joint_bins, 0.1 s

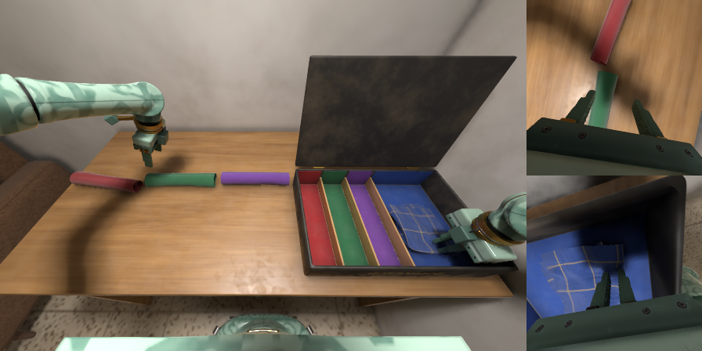R joints 74 98 -94 117 96 -68 -49, 330 -494 36, 8 0 -100, -100 1 -8, 14. L joints 112 35 -125 71 119 -94 -28, 599 368 120, 1 35 -94, 100 -1 0, 66. Torso joints 279. Base. Head 0 50. Camera 168 0 529, 64 0 -77, 0 -100 0

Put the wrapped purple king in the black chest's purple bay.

129 130 132 131 133 122 130 33 128 128 128 128 128 128 128 152 128 128 128 128 128 128
